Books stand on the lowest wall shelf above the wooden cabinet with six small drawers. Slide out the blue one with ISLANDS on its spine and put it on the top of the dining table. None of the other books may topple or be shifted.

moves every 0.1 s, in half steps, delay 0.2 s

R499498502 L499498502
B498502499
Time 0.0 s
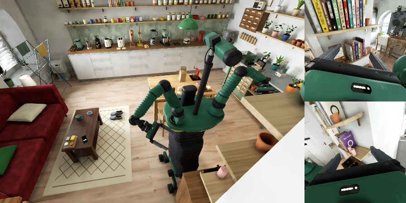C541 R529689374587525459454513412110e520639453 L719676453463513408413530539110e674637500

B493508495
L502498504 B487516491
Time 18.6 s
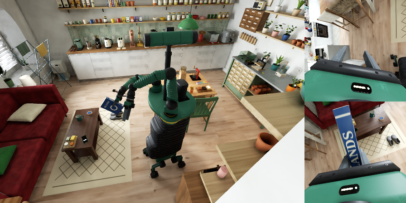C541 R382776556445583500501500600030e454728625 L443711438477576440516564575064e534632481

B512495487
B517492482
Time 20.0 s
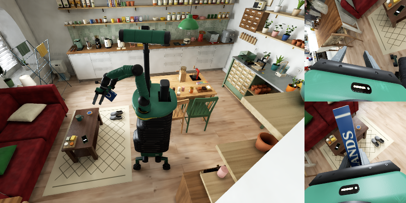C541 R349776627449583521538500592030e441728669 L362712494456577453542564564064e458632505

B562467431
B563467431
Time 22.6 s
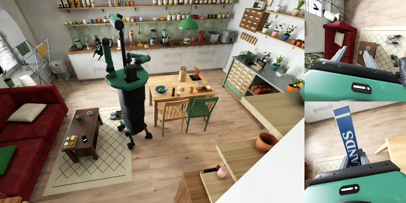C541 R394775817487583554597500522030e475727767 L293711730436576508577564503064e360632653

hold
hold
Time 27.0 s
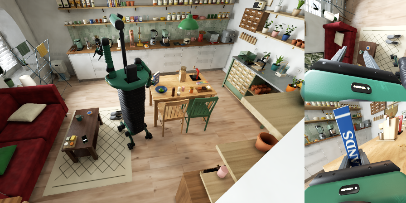C541 R512849811554502584584500446030e477771732 L293711730436576508577564503064e359631653

hold
hold
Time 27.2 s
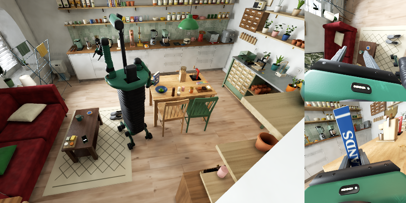C541 R512849811554502584584501446030e476772732 L293711729436576508577564503064e359631653

R498508493497500500520
L502500494
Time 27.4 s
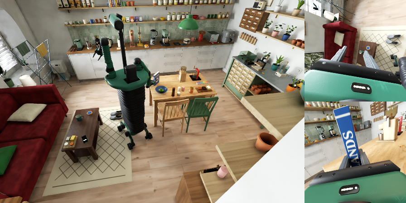C541 R512849811554502584584501446030e476771732 L293711730436576508577564503064e359632653

hold
hold
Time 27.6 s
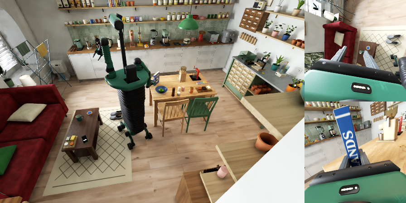C541 R512850810554503584584500446039e476772731 L293711730436576508577564503064e359632653

R495494490500500500526
R484488476
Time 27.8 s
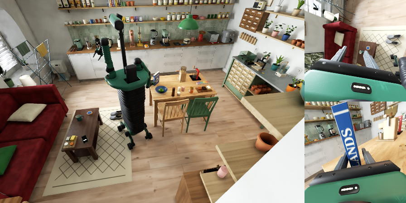C541 R512851811554503584584500446050e475772731 L294711730436576508577564503064e359632653

R474484459500500500519e516490503
R466480447
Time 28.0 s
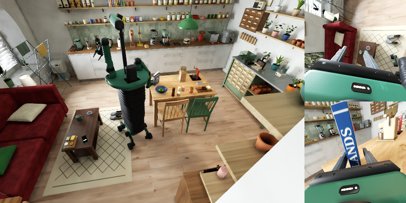C541 R512850810554503584584500446072e477771731 L294711730436576508577564503064e359632653

R460476439500500500507
R460474433e531492477
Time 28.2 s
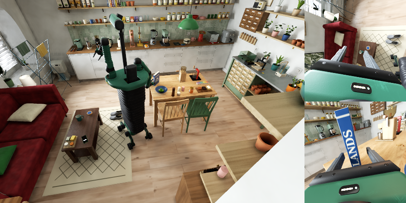C541 R509849805554504584584500446083e481769732 L294711730436576508577564503064e359632653

R457468434e535498459
R457456434e543494450
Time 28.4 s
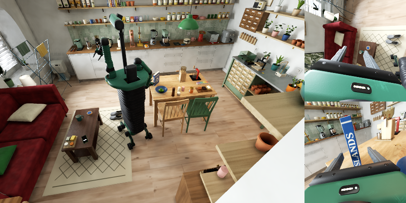C541 R504846798554505584584500446090e485767730 L294711730436576508577564503064e358631653

R460446436e546490444
R463446444e540490442
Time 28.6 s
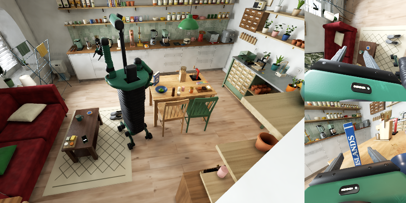C541 R500843791554505584584500445090e490766725 L294711730436576508577564503064e359632653

R468454454504500498500e528492450
R476468466e518494470
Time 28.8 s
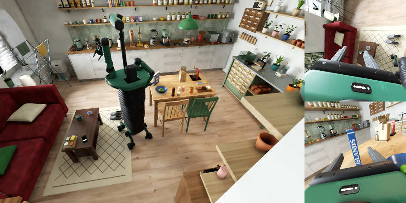C541 R496837785555505584584500445090e494764719 L294711730436576508577564503064e359632653

R487478478
R494490489
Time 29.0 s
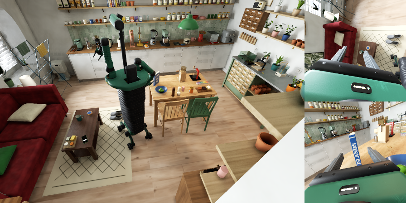C541 R493833780555505583583500445090e496764715 L294711730436576508577564503064e359632653

hold
hold
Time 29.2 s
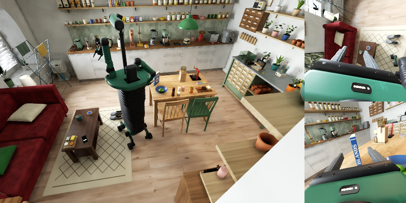C541 R492831779555504584584500445090e497764715 L294711730436576508577564503064e359632653

hold
hold
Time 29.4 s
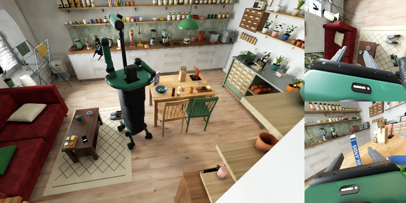C541 R492831779555504584584500445090e496764715 L294711730436576508577564503064e359632653

hold
R497502500
R494504500
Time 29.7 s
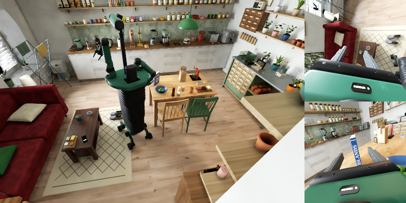C541 R492831779555503584584500445090e496764715 L294711730436576508577564503064e359632653

R496504499
hold
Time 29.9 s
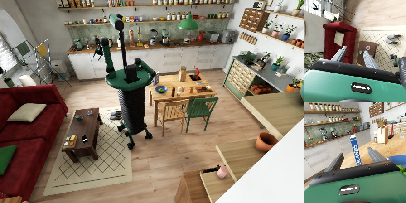C541 R492831779555503584584500445090e496764715 L294711730436576508577564503064e359632653

hold
hold
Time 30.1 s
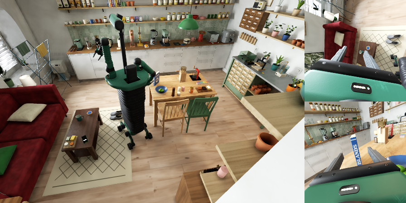C541 R492831779555503584584500445090e496764715 L294711730436576508577564503064e359632653

hold
hold
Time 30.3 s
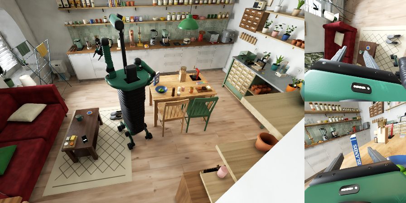C541 R492831779555503584584500445090e496764715 L294711730436576508577564503064e359632653

hold
hold
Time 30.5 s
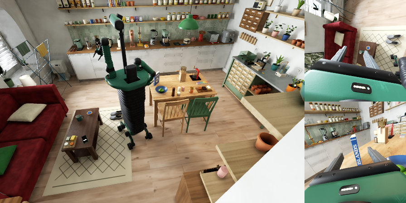C541 R492831779555503584584500445090e496764715 L294711730436576508577564503064e359632653

hold
hold
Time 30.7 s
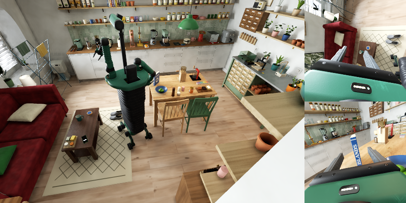C541 R492831779555503584584500445090e496764715 L294711730436576508577564503064e359632653

done
